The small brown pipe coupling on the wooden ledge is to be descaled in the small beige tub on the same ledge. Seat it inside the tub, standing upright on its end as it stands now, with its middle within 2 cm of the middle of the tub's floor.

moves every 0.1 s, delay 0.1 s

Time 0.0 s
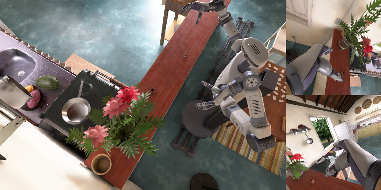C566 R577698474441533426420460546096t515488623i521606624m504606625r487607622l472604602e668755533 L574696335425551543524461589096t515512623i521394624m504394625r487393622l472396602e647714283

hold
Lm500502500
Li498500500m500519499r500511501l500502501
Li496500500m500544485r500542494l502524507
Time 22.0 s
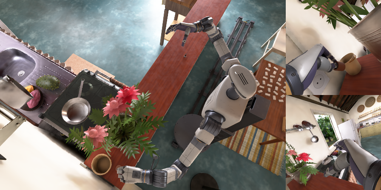C566 R550698428441533426420460546096t515488623i521606624m504606625r487607622l472604602e641755488 L466748246428569506568572487000t515463624i517450625m506455563r490457556l478458551e560798249

L458499509495514502500
L461501513495515502500
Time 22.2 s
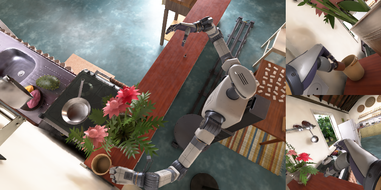C566 R550698428441533426420461546096t515488623i521606624m504606625r487607622l472604602e641755488 L458748247429570510567571478000t515463624i517450625m506455563r490457556l478458551e557792247

L464505515494515500500
L468509514493512497500
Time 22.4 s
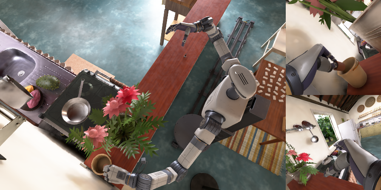C566 R550698428441533426420461546096t515488623i521606624m504606625r487607622l472604602e641755488 L450748250430570515563571469000t515463624i517450625m506455563r490457556l478458551e555786246

L475516512492508492500
L483522510491504489500
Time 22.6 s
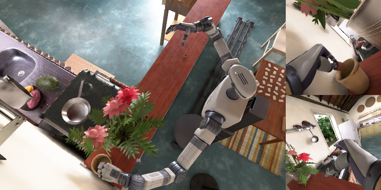C566 R549698428441533426420461546096t515488623i521606624m504606625r487607622l472604602e641755488 L444751253433573517563567461000t515463624i517450625m506455563r490457556l478458551e553780245

L489525508490501487500
L491525506490500486500
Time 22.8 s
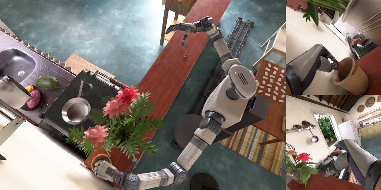C566 R550698428441533426420461546096t515488623i521606624m504606625r487607622l472604602e641755488 L441756255440579513567558455000t515463624i517450625m506455563r490457556l478458551e553774243

L493523502491500486500e494474499
L494522499491500486500e489484507
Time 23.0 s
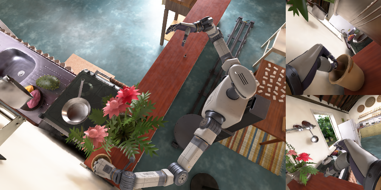C566 R550698428441533426420460546096t515488623i521606624m504606625r487607622l472604602e641755488 L440761255448585507573548452000t515463624i517450625m506455563r490457556l478458551e552769243

L495521499491500487500
L496520501491500487500
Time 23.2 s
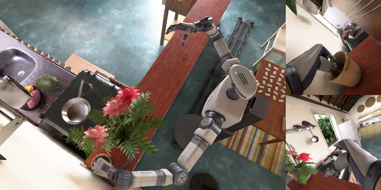C566 R550698428441533426420460546096t515488623i521606624m504606625r487607622l472604602e641755488 L439765255457590502577538449000t515463624i517450625m506455563r490457556l478458551e549767245

L498517502493500489500
L500515502494500491500
